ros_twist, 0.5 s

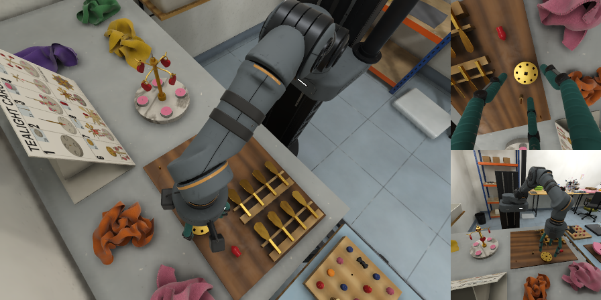R 637 205 89, 2 0 -100, 92 39 2, 87. Base. Camera 708 307 700, -35 -29 -89, -75 66 8

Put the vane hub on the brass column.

twist: {linear: {x: 0.000, y: 0.000, z: 0.000}, angular: {x: 0.00, y: 0.00, z: 0.00}}
gripper: {position: 0.087}
cmd_vel: {linear: {x: 0.000, y: -0.006}, angular: {z: 0.000}}
